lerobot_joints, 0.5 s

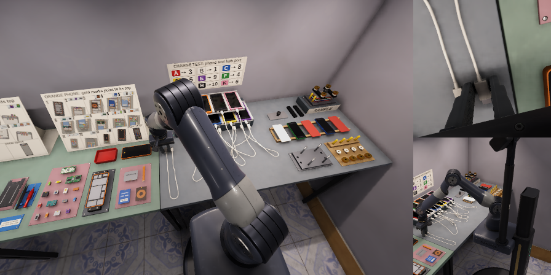R joints -29 60 71 0 49 26, 523 262 12, -1 0 -100, -6 100 0, 23. Torso joints 567. Base. Head -11 52. Camera 15 140 735, 60 -12 -79, -19 -98 0
{"j1.pos": -29.4, "j2.pos": 60.0, "j3.pos": 71.3, "j4.pos": 0.2, "j5.pos": 49.4, "j6.pos": 26.0, "grip.pos": 21, "t1.pos": 566.8, "forward.pos": 0.0, "left.pos": 0.0, "turn_left.pos": 0.0, "pan.pos": -10.9, "tilt.pos": 52.1}

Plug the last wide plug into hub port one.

{"j1.pos": -29.4, "j2.pos": 60.0, "j3.pos": 71.4, "j4.pos": 0.1, "j5.pos": 49.2, "j6.pos": 26.1, "grip.pos": 0, "t1.pos": 566.7, "forward.pos": 0.2, "left.pos": 0.0, "turn_left.pos": 0.0, "pan.pos": -10.9, "tilt.pos": 52.0}
